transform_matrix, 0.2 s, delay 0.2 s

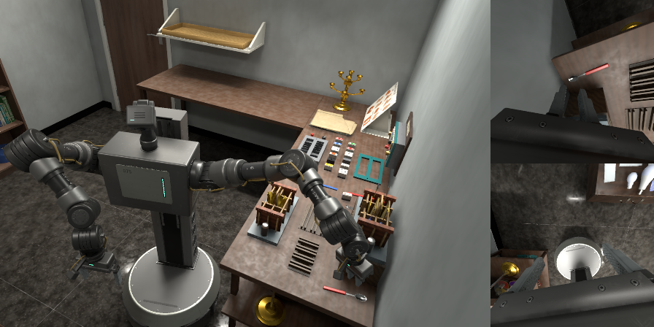R 455 -35 93, 0 0 -100, 0 -100 0, 110. L 350 805 180, -9 29 -95, -76 -63 -12, 24. Base. Camera 1015 492 1063, -81 -9 -58, -15 99 6
right matrix: 1.000 0.000 0.000 0.455 0.000 -1.000 0.000 -0.035 0.000 0.000 -1.000 0.093; gripper: 0.110
left matrix: 0.638 -0.765 -0.088 0.350 -0.719 -0.633 0.285 0.805 -0.274 -0.119 -0.954 0.180; gripper: 0.024
base: 0.000 0.000 0.000

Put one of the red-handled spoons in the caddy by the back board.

left matrix: 0.952 -0.294 -0.087 0.332 -0.273 -0.942 0.194 0.811 -0.139 -0.161 -0.977 0.156
